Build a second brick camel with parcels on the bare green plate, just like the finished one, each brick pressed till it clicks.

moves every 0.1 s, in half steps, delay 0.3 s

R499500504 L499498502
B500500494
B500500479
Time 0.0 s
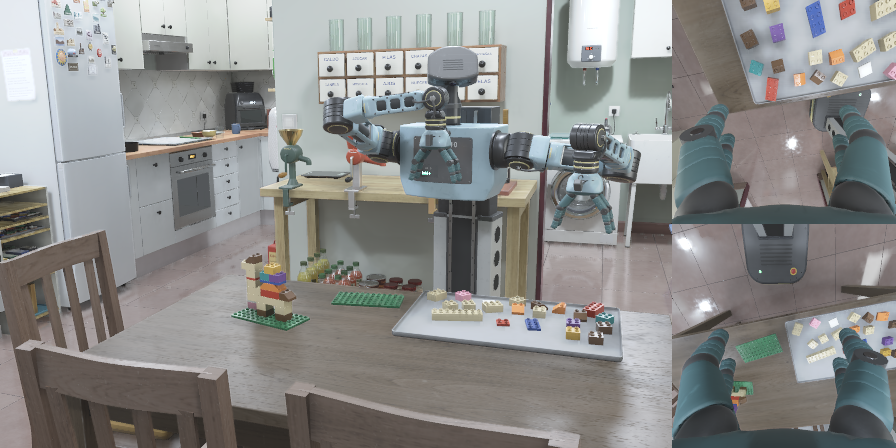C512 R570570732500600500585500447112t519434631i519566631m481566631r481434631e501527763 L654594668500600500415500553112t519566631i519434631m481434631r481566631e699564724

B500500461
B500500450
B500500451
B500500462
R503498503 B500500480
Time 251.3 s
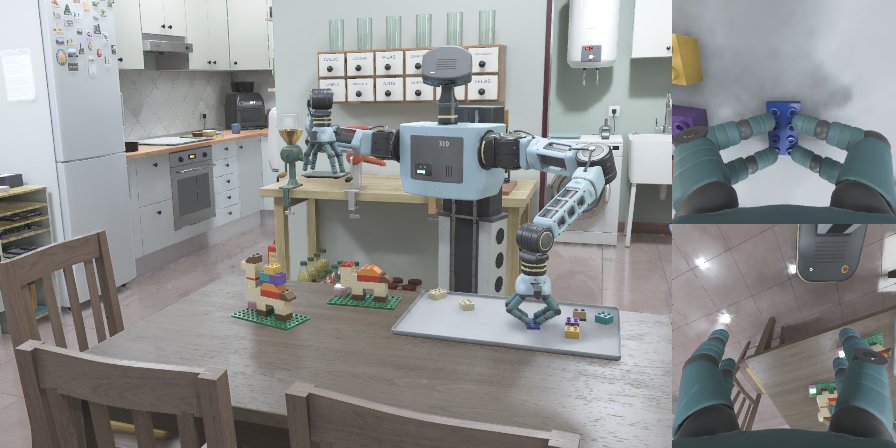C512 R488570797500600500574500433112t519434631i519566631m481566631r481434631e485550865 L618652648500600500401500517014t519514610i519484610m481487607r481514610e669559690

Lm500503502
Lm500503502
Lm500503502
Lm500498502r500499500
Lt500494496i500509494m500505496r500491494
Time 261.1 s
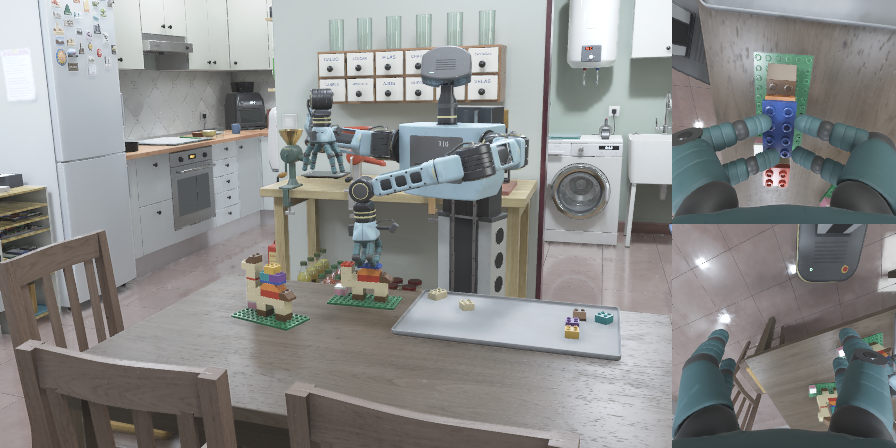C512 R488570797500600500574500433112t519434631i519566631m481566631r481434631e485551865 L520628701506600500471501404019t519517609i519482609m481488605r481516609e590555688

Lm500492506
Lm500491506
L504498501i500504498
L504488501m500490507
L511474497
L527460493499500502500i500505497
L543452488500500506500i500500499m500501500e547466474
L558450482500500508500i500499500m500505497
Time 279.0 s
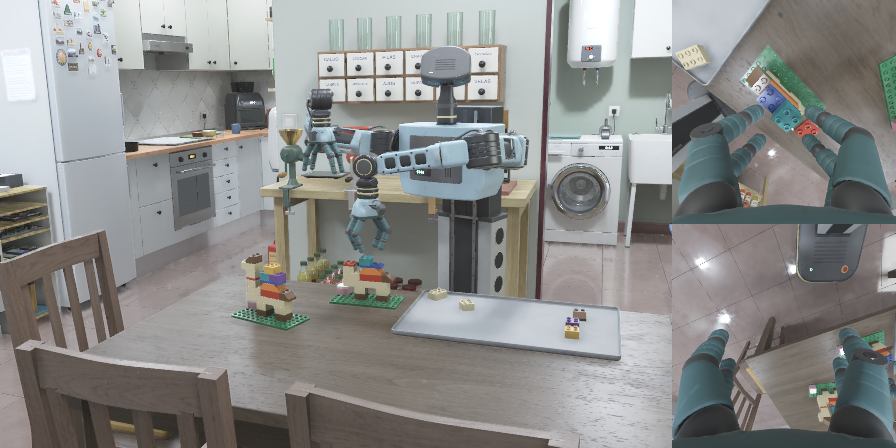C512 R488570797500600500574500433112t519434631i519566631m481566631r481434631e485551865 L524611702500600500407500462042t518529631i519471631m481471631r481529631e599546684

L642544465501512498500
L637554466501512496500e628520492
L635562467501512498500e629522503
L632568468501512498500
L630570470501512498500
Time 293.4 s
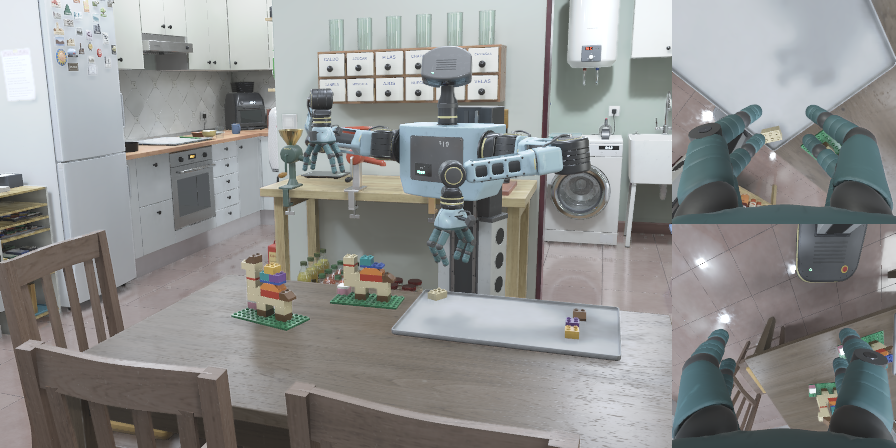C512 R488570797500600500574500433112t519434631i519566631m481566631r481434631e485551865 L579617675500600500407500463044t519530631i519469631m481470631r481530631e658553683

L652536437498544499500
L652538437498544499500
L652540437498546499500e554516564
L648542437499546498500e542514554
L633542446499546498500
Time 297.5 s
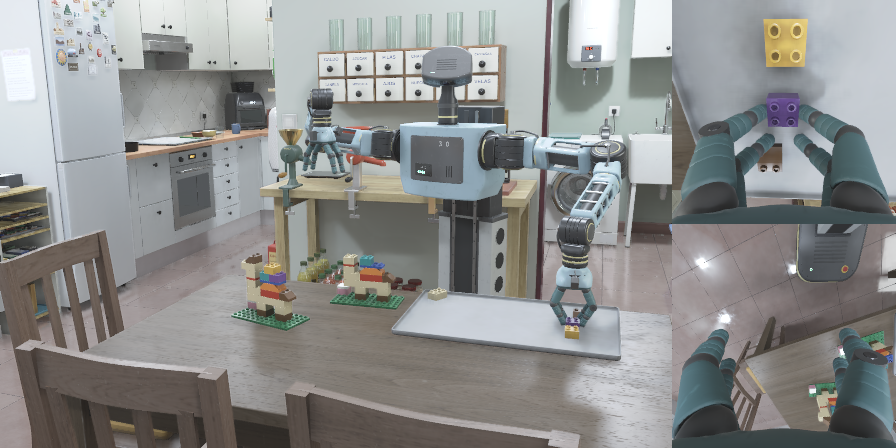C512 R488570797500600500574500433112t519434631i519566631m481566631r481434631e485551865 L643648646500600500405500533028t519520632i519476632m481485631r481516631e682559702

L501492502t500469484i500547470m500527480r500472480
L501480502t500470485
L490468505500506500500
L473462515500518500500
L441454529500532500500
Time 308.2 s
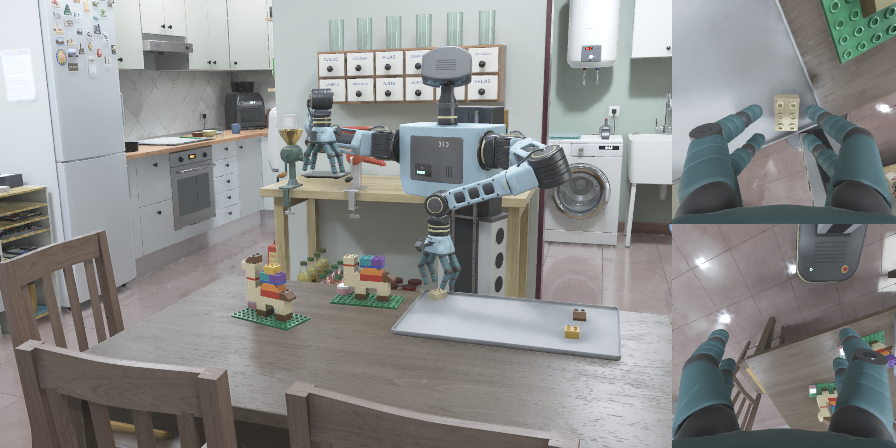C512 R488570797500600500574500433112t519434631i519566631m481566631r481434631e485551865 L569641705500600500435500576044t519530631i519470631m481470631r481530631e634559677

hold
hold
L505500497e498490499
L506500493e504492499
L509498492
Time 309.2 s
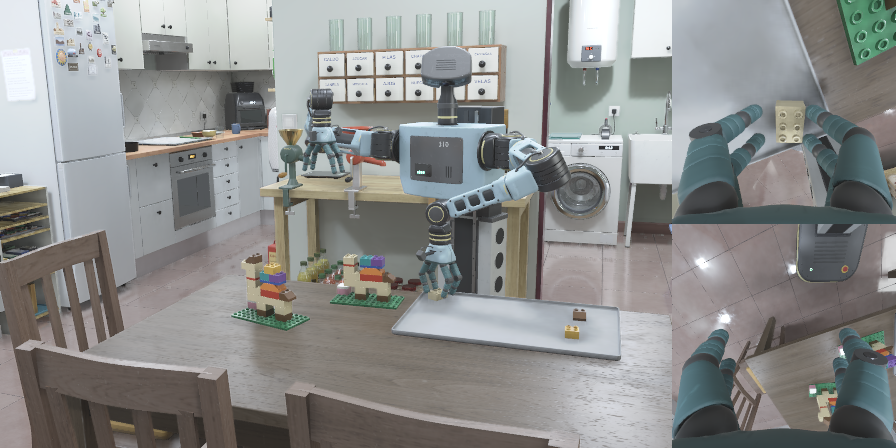C512 R488570797500600500574500433112t519434631i519566631m481566631r481434631e485551865 L570646704500600500435500576044t519530631i519470631m481470631r481530631e634559677

hold
hold
hold
hold
Lt500488500i500512500m500512500r500488500
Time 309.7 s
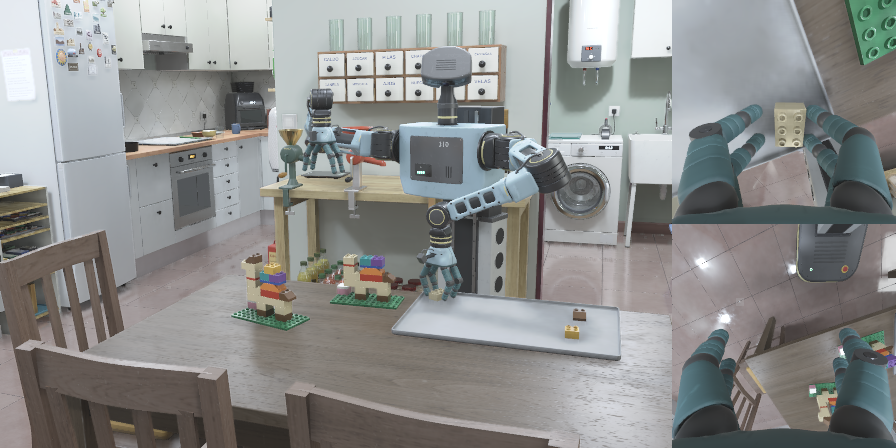C512 R488570797500600500574500433112t519434631i519566631m481566631r481434631e485551865 L570648703500600500435500576044t519530631i519470631m481470631r481530631e634560677

hold
Lt500487500i500512500m500513500r500488500
Li500506500m500509500r500491500
Lt500488495i500518493m500518493r500483493
Lt500477488i500535482m500535481r500467482
Lt500469482i500546470m500545468r500456470
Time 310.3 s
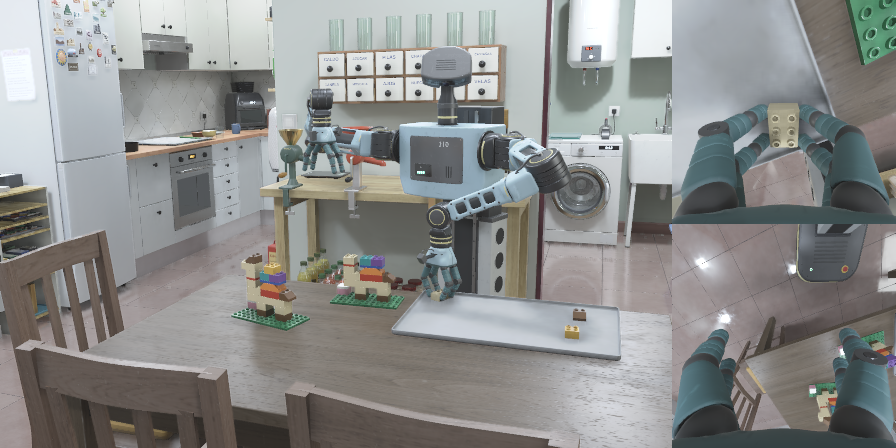C512 R488570797500600500574500433112t519434631i519566631m481566631r481434631e485551865 L570648703500600500435500576028t519521632i519477632m481478633r481522632e634560677

Lt500470484i500544471m500544470r500457472
L500492500
L502482501
L499462502
L497440503500504500500
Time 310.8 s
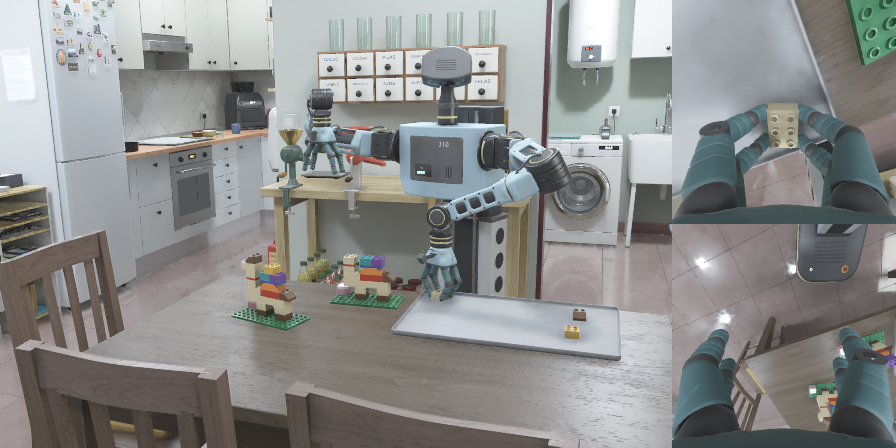C512 R488570797500600500574500433112t519434631i519566631m481566631r481434631e485551865 L570648703500600500435500576024t519519630i519478631m481479632r481520631e634560677

L482414503500512500500
L462388503500524500500
L436376506500536500500
L410378509501546498500e425444499
L388392511501554498500e398446505
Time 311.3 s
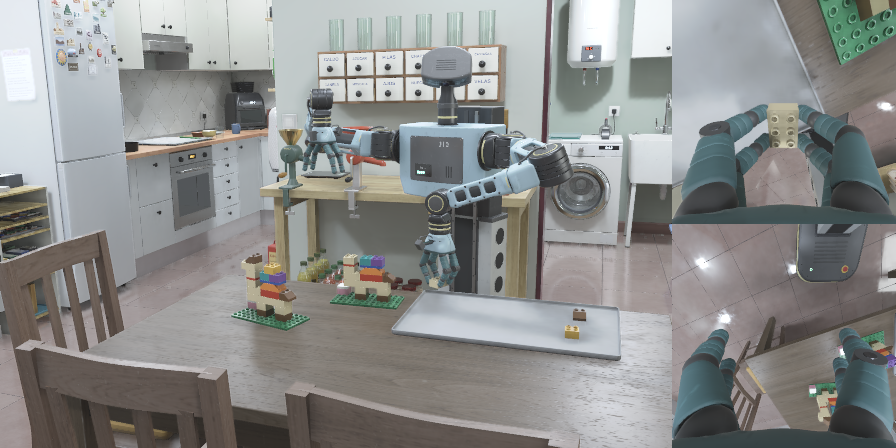C512 R488570797500600500574500433112t519434631i519566631m481566631r481434631e485551865 L568636704500600500438500578024t519519630i519478631m481479632r481520631e636557677

L371408512501558498500
L360428515500560500500
L352444514501560502500
L349462516501564502500
L345478515501566502500
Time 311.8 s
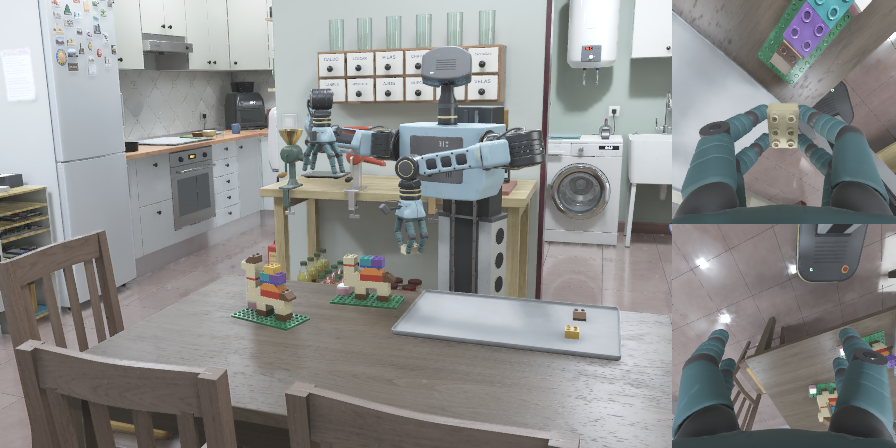C512 R488570797500600500574500433112t519434631i519566631m481566631r481434631e485551865 L546613705501600500470501595024t519519630i519478631m481479632r481520631e619546678

L359494512499564502500
L384512512499558504500
L419526507499546504500
L455536503499530504500
L479536500
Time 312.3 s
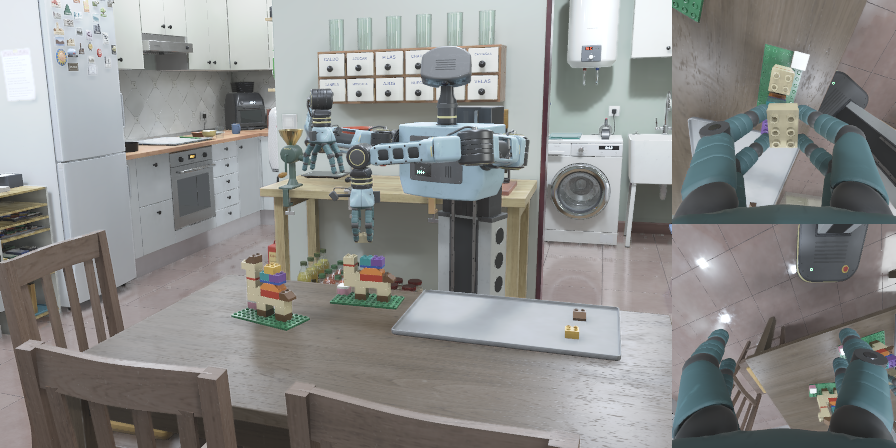C512 R488570797500600500574500433112t519434631i519566631m481566631r481434631e485551865 L512607709502600501521499598024t519519630i519478631m481479632r481520631e586547692

L494530498499506504500
L501520498t500472486m500544470
hold
hold
hold
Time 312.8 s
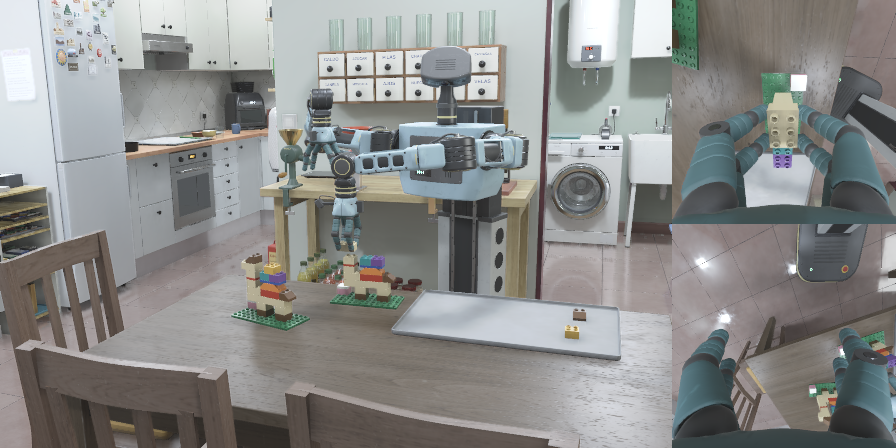C512 R488570797500600500574500433112t519434631i519566631m481566631r481434631e485551865 L505614709500600500534500594024t519519630i519478631m481479632r481520631e581551696

hold
L504504501498502501500
L504508501496506501500
L504510501
L502508499
L502506499
L502506499
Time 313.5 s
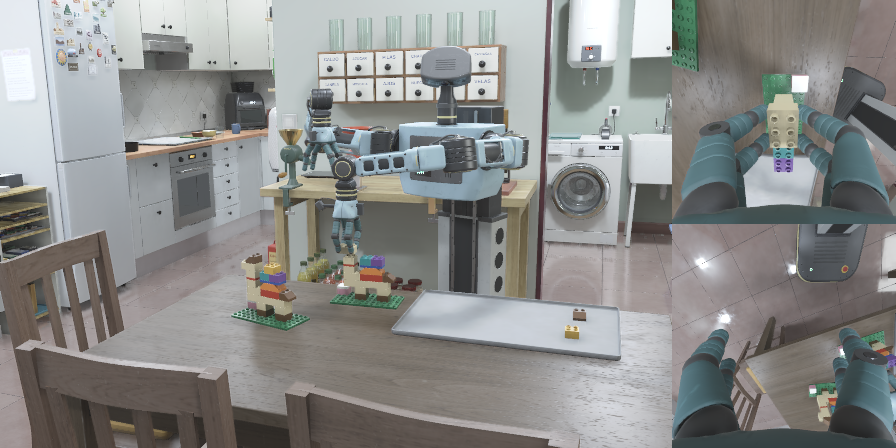C512 R488570797500600500574500433112t519434631i519566631m481566631r481434631e485551865 L505615709499600499535501594024t519519630i519479631m481480632r481520631e581551696

L504508501
L504512501
L504514501
L504516501
L502514501
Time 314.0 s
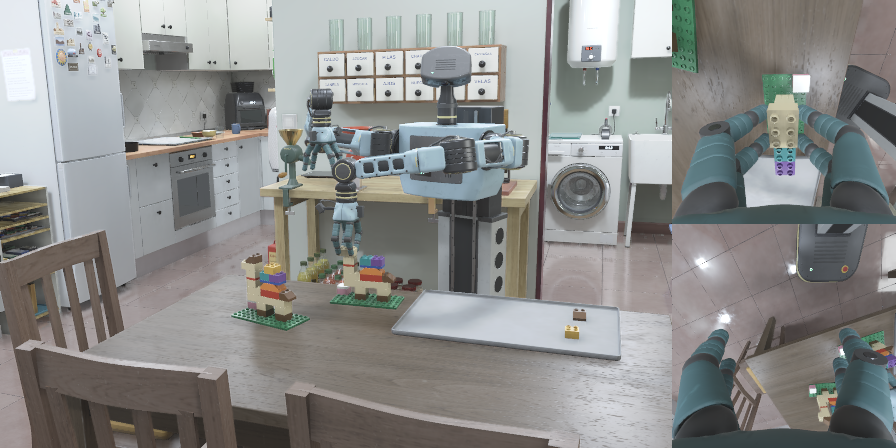C512 R488570797500600500574500433112t519434631i519566631m481566631r481434631e485551865 L505617709499600498536502593024t519519630i519479631m481480632r481520631e581552696

L504516501
hold
L502514501t500471485i500543472
L502508501
L504502501
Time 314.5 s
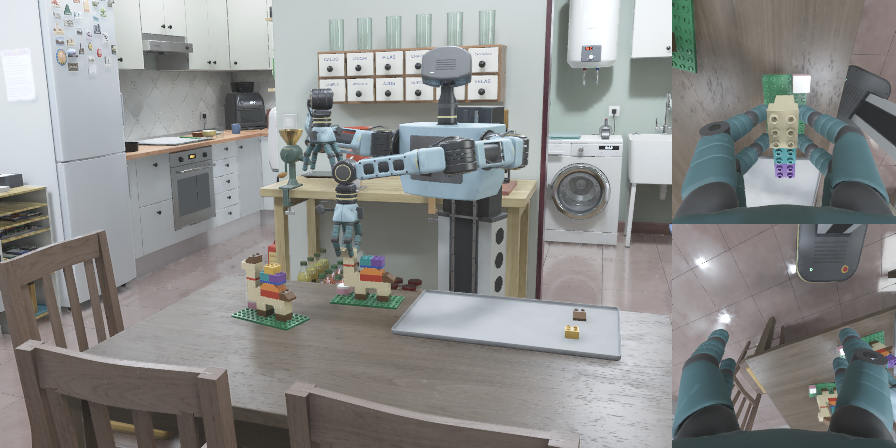C512 R488570798500600500574500433112t519434631i519566631m481566631r481434631e485551865 L505617709499600498536502593024t519519630i519478631m481479632r481520631e581552696

L504500501
hold
hold
hold
Lt500484494i500525490m500525489r500476490
Lt499500500i500500499m500501500r500501500
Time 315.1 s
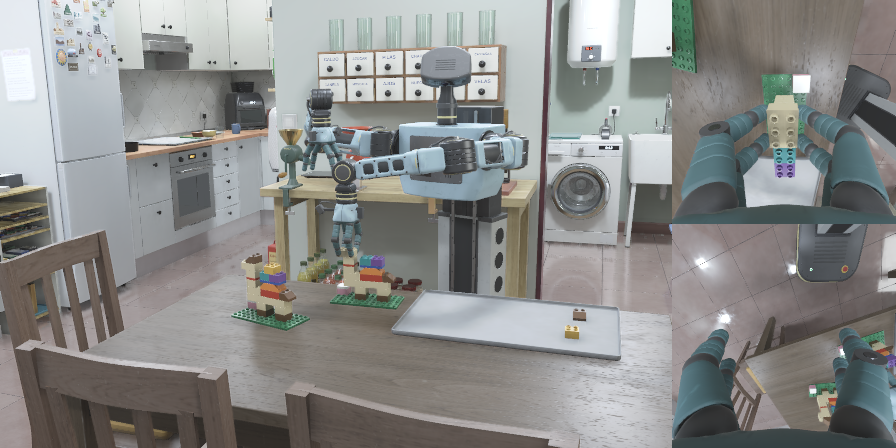C512 R488570797500600500574500433112t519434631i519566631m481566631r481434631e485551865 L506617709500600498536502593025t519519630i519478631m481479632r481520631e581552696

Lt500502500i500498500m500498500r500502500
Lt500504500i500496500m500496500r500504500
Lt500508500i500494500m500492499r500507500
Lt500509500i500493500m500492499r500508500
Lt500506500i500496500m500495499r500505500
Li500499500m500499500
hold
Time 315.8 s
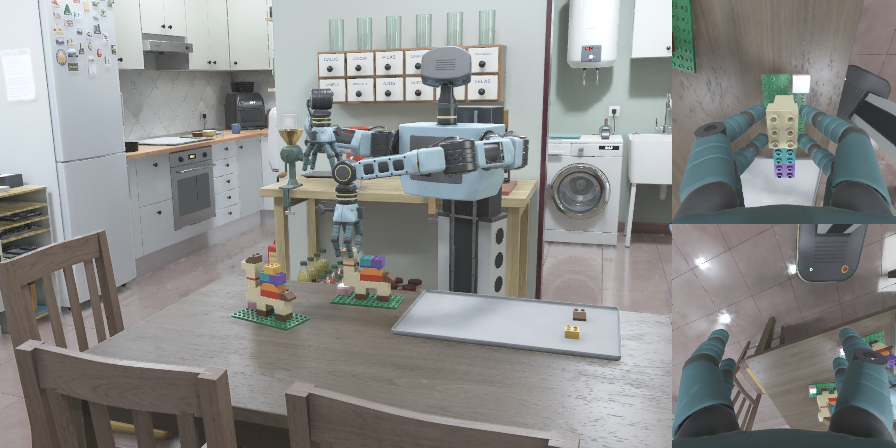C512 R488570797500600500574500433112t519434631i519566631m481566631r481434631e485551865 L506618709500600498536502593039t519527631i519472631m481472631r481527631e581552696

Li500501500
Lm500501500
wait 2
L502486499
L504472499
L516454496500492500500
L536446492500484500500
L576450477500468500500
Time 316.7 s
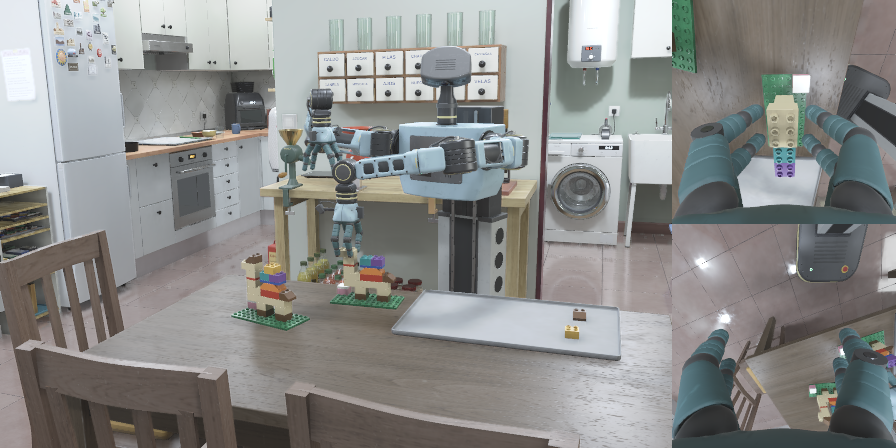C512 R488570797500600500574500433112t519434631i519566631m481566631r481434631e485551865 L506616709499600498536502593043t519529631i519471631m481471631r481529631e581552696

L617464464502456501500
L647482454502448501500e632474428
L660496452502448499500
L664508453501450498500
L662514454501452498500
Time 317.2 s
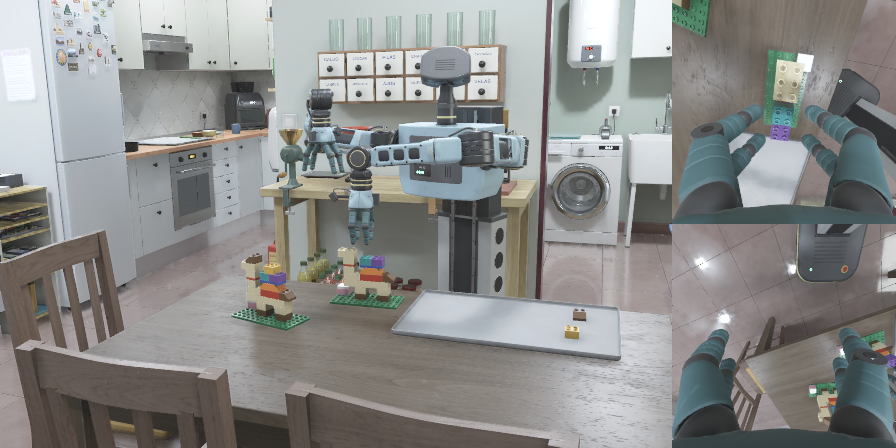C512 R488570797500600500574500433112t519434631i519566631m481566631r481434631e485551865 L522607704499600498514502599043t519529631i519471631m481471631r481529631e597545685

L662520454501454496500
L662524454503454497500
L662526454503456497500
L662530454502456499500
L660530453501456498500
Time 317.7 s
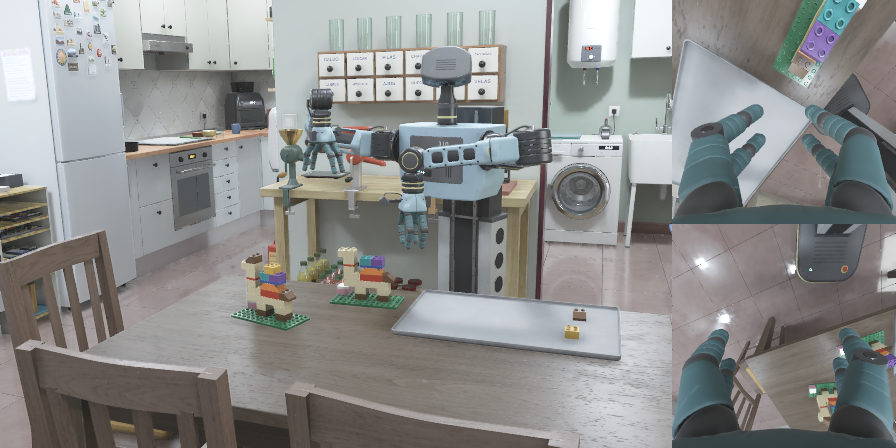C512 R488570797500600500574500433112t519434631i519566631m481566631r481434631e485551865 L553609694499600498482502598043t519529631i519471631m481471631r481529631e624545677

L660532453501456498500
L660534453501458496500
L660536453501458496500
L659538455501456498500
L657540455501456498500e598532612
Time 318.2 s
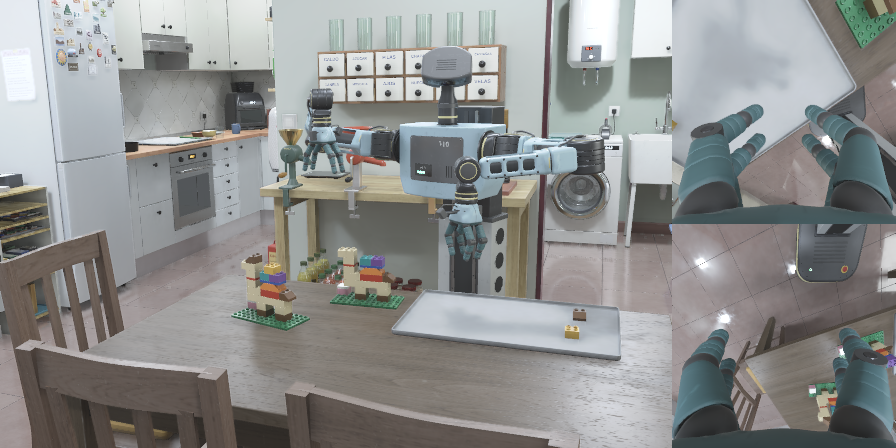C512 R488570797500600500574500433112t519434631i519566631m481566631r481434631e485551865 L590616682499600499448500586042t519529631i519471631m481471631r481529631e666554688

L657542455501456498500e582530612
L657544455501454498500e564528607
L657546455499452498500e549518596
L655548456499452498500e534514581
L639546462499454498500e524506561
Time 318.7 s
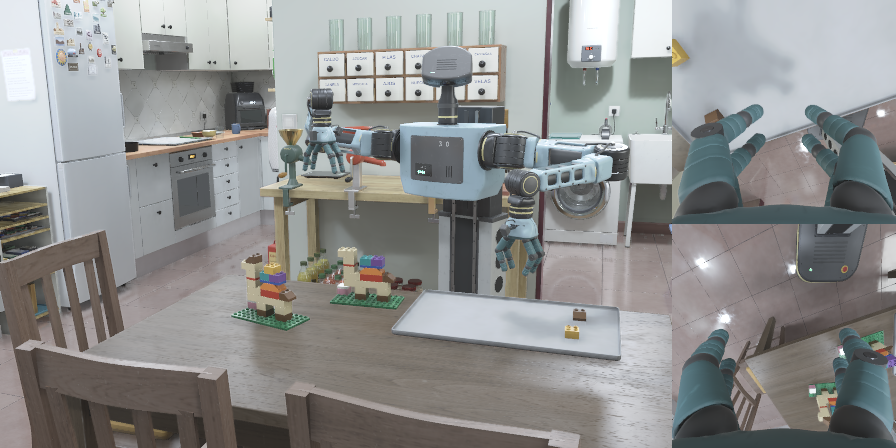C512 R488570797500600500574500433112t519434631i519566631m481566631r481434631e485551865 L622624672499600500424499565042t519529631i519471631m481471631r481529631e688561711

L616544468501456498500e515506542
L583542479501466498500
L554538487499476498500
L529530494
L513522498
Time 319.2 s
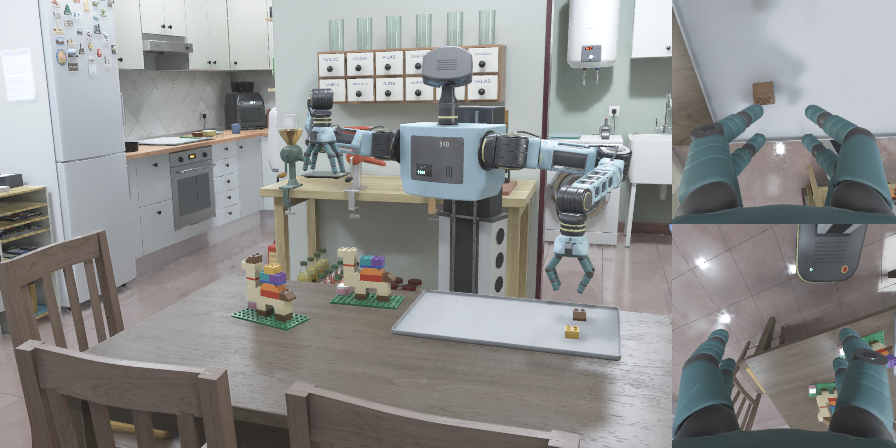C512 R488570797500600500574500433112t519434631i519566631m481566631r481434631e485551865 L649634663499600500407499537042t519529631i519471631m481471631r481529631e693563724

hold
hold
hold
L499500502500500500500
hold
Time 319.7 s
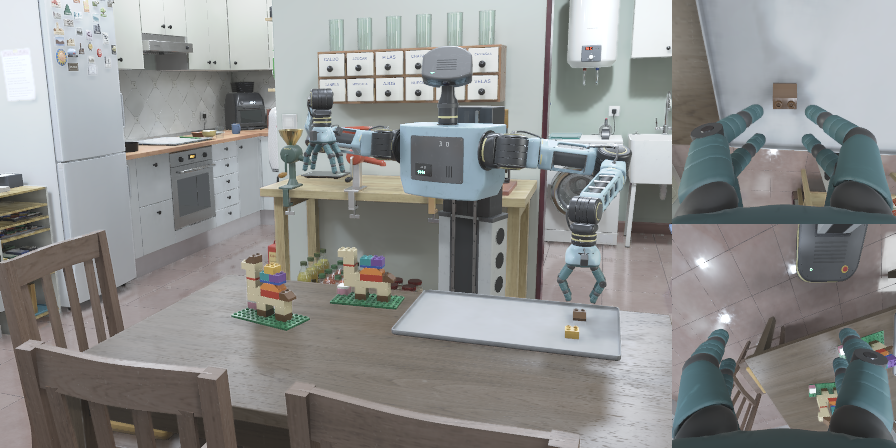C512 R488570797500600500574500433112t519434631i519566631m481566631r481434631e485551865 L653639662500600500405500532042t519529631i519471631m481471631r481529631e693563724

hold
hold
hold
L498498501
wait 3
L499514502
L500528500
L500540500
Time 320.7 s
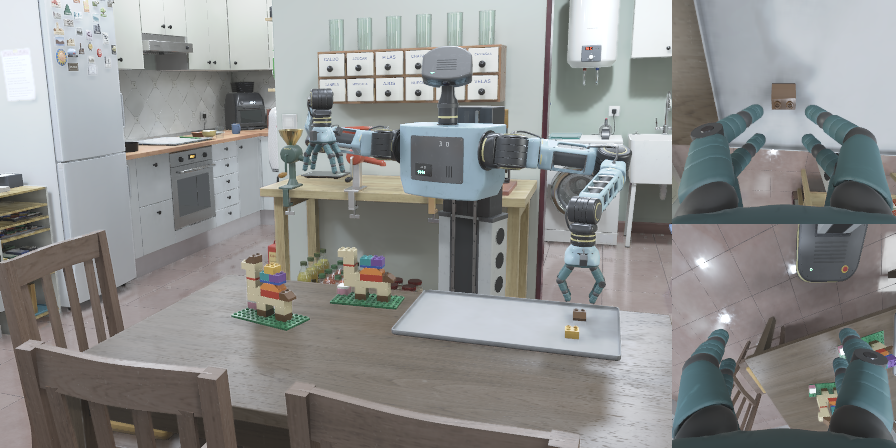C512 R488570797500600500574500433112t519434631i519566631m481566631r481434631e485551865 L653639662500600500405500532042t519529631i519471631m481471631r481529631e693562724

L500540500
L501534502e496508493
L501524502e499506498
hold
hold
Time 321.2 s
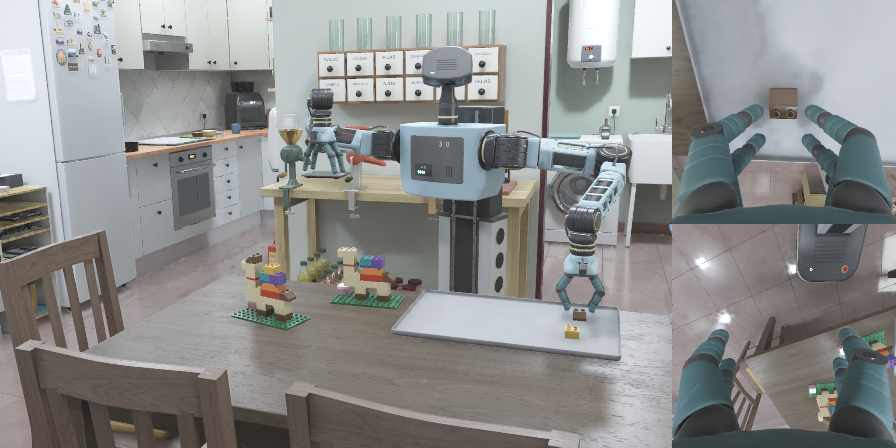C512 R488570797500600500574500433112t519434631i519566631m481566631r481434631e485551865 L652646662500600500405500532042t519529631i519471631m481471631r481529631e692562721

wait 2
Lt500489500i500512500m500512500r500488500
hold
Lt500489500i500513500m500512500r500488500
Lt500497501i500504500m500509500r500491500
Lt500489496i500519493m500515494r500485494
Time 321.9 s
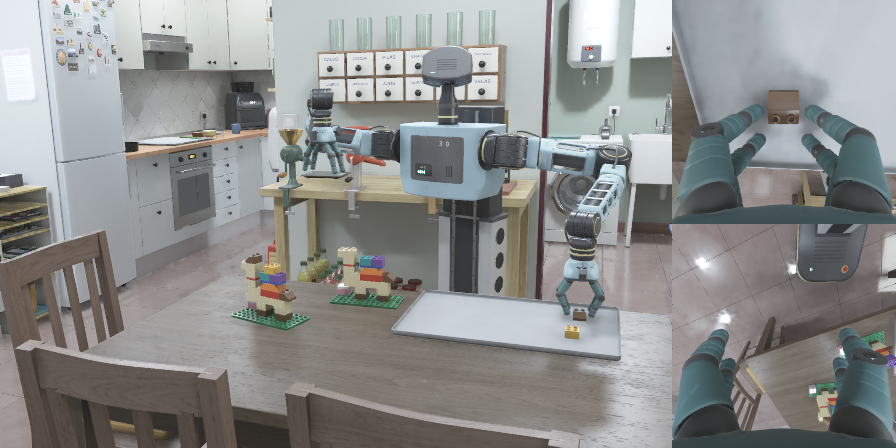C512 R488570797500600500574500433112t519434631i519566631m481566631r481434631e485551865 L653648662500600500405500532033t519525631i519475631m481475631r481525631e692563721

Lt500478490i500535481m500529483r500472484
Lt500470483i500545469m500536473r500465473
Li500544470m500527479r500473479
L499494502t500469484i500546469m500528480r500473480
L499482502
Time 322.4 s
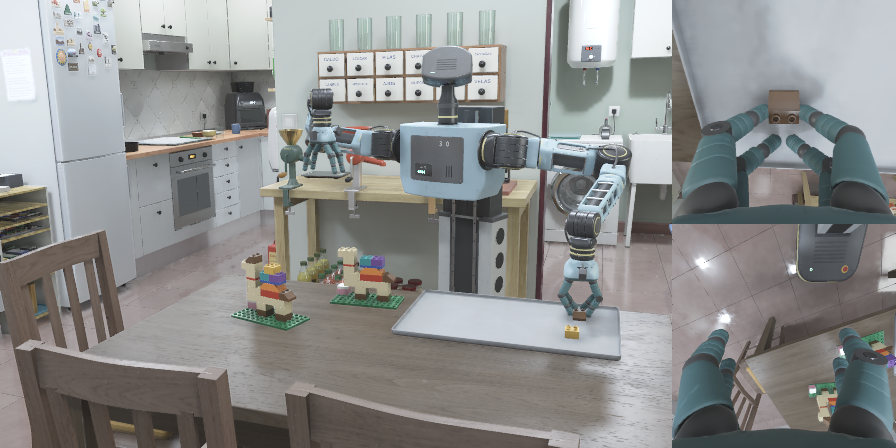C512 R488570797500600500574500433112t519434631i519566631m481566631r481434631e485551865 L653648662500600500405500532025t519520631i519479632m481495626r481505626e692563721

L488470505500506500500
L469460512500516500500
L437454521500528500500
L401448531500540500500e491496474
L376446538500548500500e482496455
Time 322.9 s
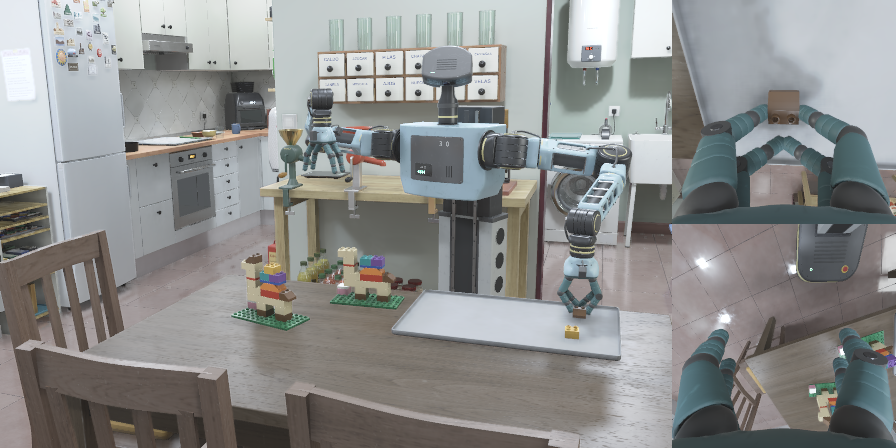C512 R488570797500600500574500433112t519434631i519566631m481566631r481434631e485551865 L652645662500600500405500532024t519520630i519479632m481495626r481505626e692563722

L362444543500548500500e471496437
L357448545502546501500e461492422
L357450545502544501500
L357452547502544501500
L355452547501544502500
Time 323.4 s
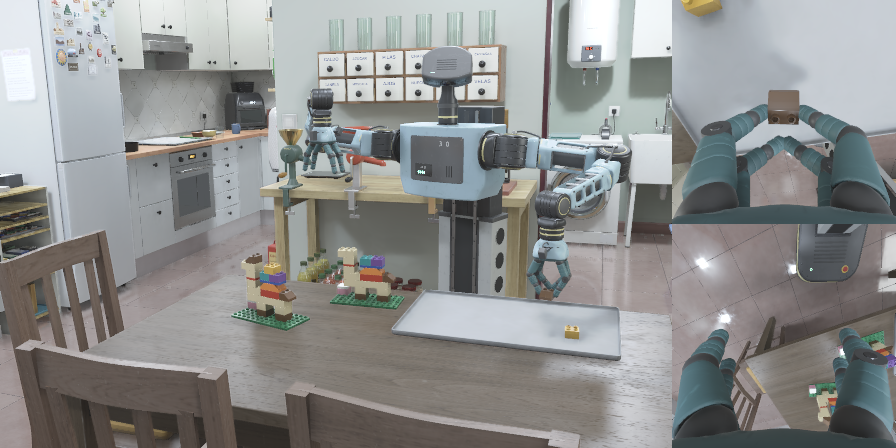C512 R488570797500600500574500433112t519434631i519566631m481566631r481434631e485551865 L629633670500600499420501560024t519520630i519479632m481495626r481505626e688561712

L355454547501542502500
L355454547499542502500
L354456549499540502500e365456412
L352456548501542502500
L352458548501540502500
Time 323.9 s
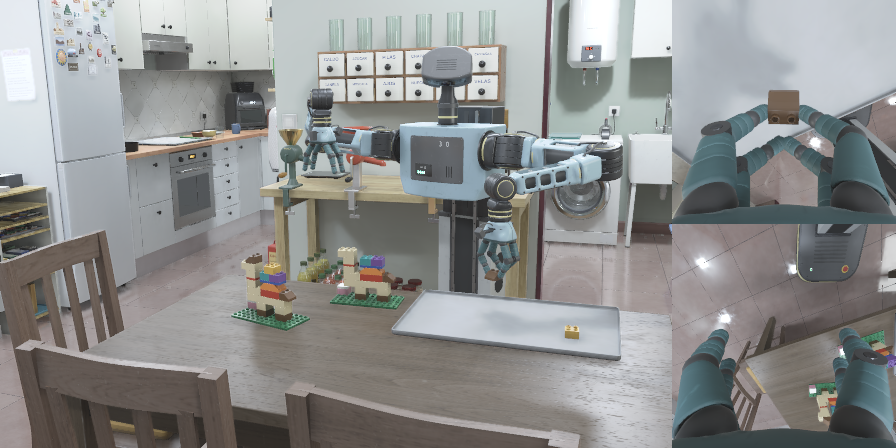C512 R488570797500600500574500433112t519434631i519566631m481566631r481434631e485551864 L598623679501600500443501582024t519520630i519479632m481495626r481505626e669555690

L352458548501542502500
L352460548501542502500
L352462548501542502500
L350464547499544502500e343476503
L350464547499544502500e344478519
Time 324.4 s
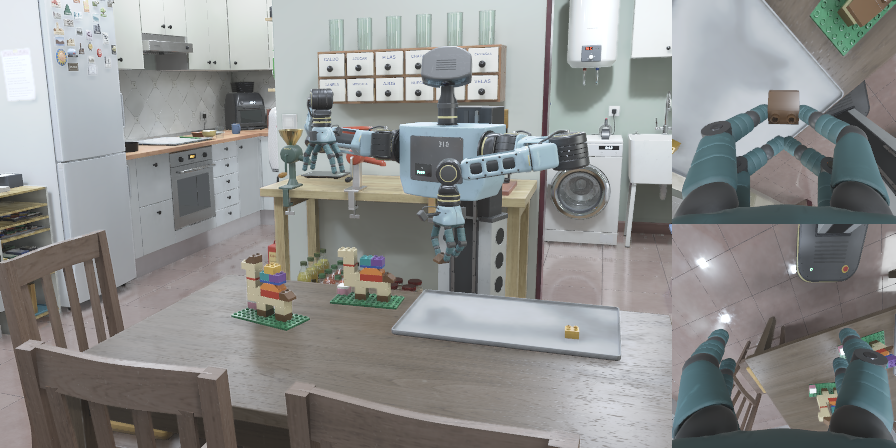C512 R488570797500600500574500433112t519434631i519566631m481566631r481434631e485551865 L566615689501600500471501596024t519520630i519479632m481495626r481505626e638547678

L350466547499546502500
L350470549501548502500
L361478546501550502500
L380486539501548504500
L410500530501538504500
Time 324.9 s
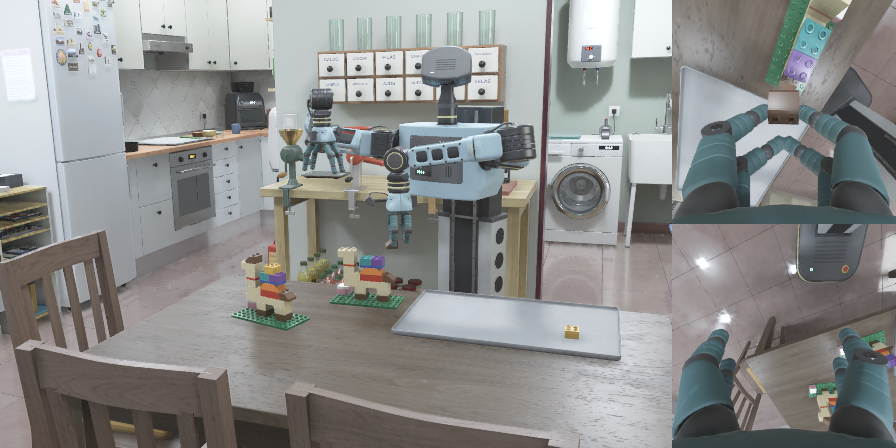C512 R488570797500600500574500433112t519434631i519566631m481566631r481434631e485551865 L535607700501600500503500600024t519520630i519479632m481495626r481505626e605543682

L442516518501526504500t500470486i500546468
L471524508499514504500
L489524503
L498516499499502502500
hold
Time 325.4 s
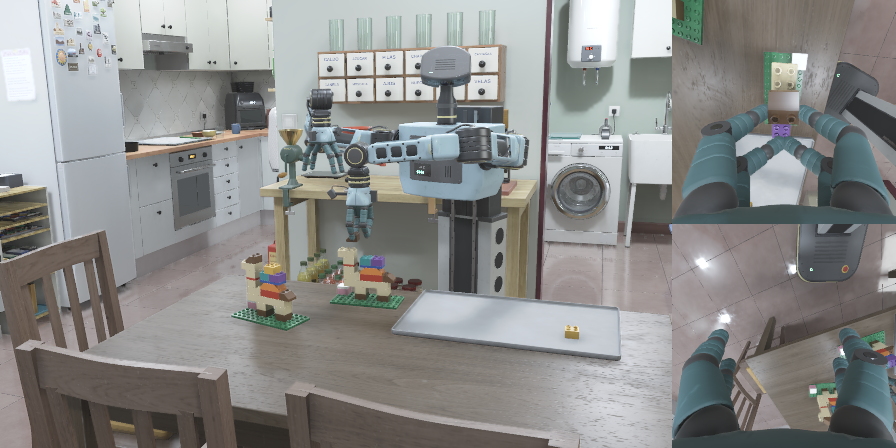C512 R488570797500600500574500433112t519434631i519566631m481566631r481434631e485551865 L513607707501600500532499595024t519520630i519479632m481495626r481505626e588546691

hold
hold
hold
hold
hold
L506498500
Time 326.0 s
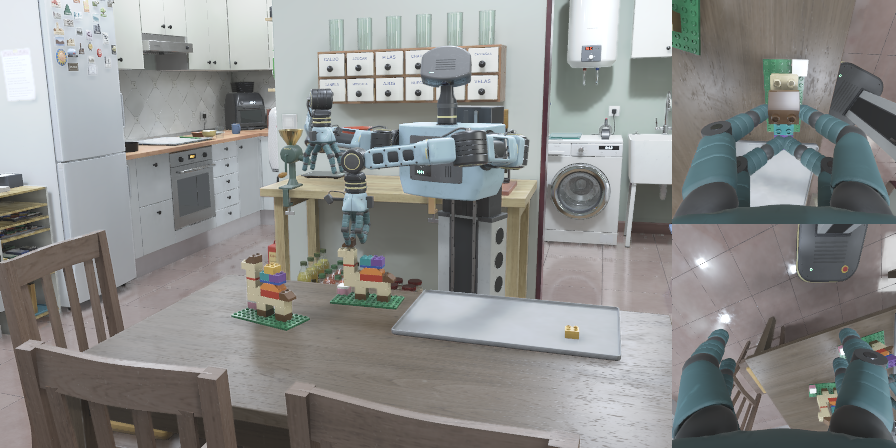C512 R488570797500600500574500433112t519434631i519566631m481566631r481434631e485551865 L512609707500600500533500594024t519520630i519479632m481495626r481505626e587547691

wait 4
L502504501
L504506501
L504508499
L504506499
L502504501
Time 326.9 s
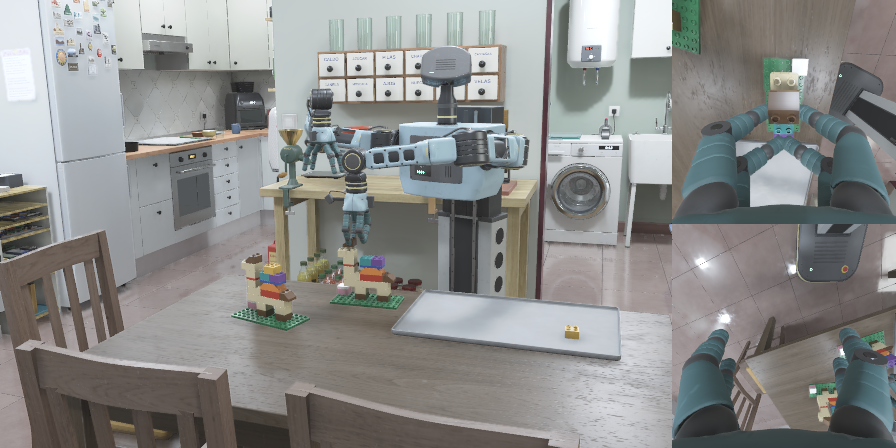C512 R488570797500600500574500433112t519434631i519566631m481566631r481434631e485551865 L512610707500600500533500594024t519520630i519479632m481495626r481505626e587547691

hold
L502500501
L503498497
L505498497
L506498500
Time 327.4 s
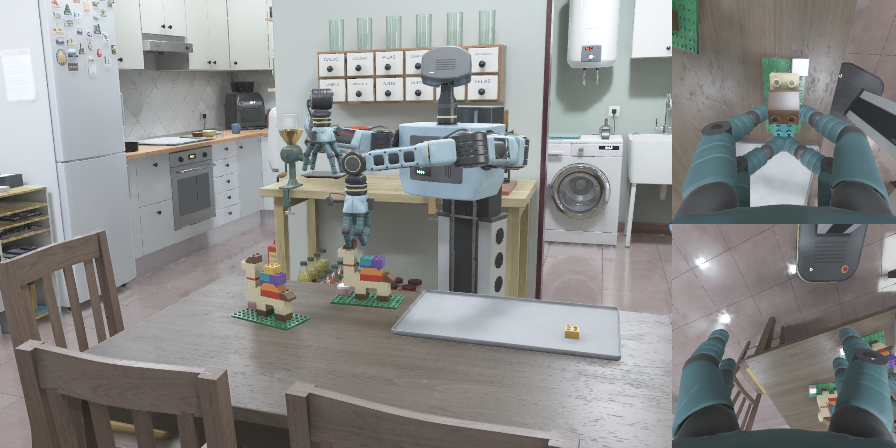C512 R488570797500600500574500433112t519434631i519566631m481566631r481434631e485551865 L512611707500600500533500594024t519520630i519479632m481495626r481505626e587547691

L505500504i501546467
L503500505
L501500502
L502500501
L502504499
